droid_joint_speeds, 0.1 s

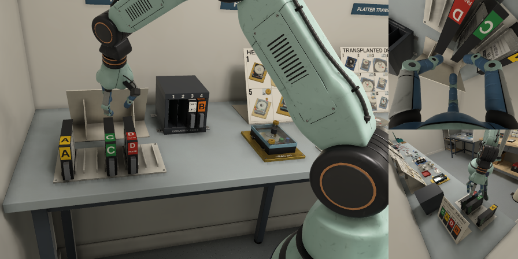R joints 19 29 85 -16 44 -41, 563 -256 181, 20 -31 -93, 84 54 0, 45, tips 0 -31 146, 26 16 147, -27 15 146. Torso joints 280. Camera 111 519 560, 24 -86 -45, -95 -30 7

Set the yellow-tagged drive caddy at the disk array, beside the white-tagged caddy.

[-0.35, 0.31, -0.49, -0.05, 0.27, 0.37, 0.68, 0.000, 0.000, 0.000, 0.000, 0.000, 0.000, 0.000, 0.000, 0.000, 0.000]
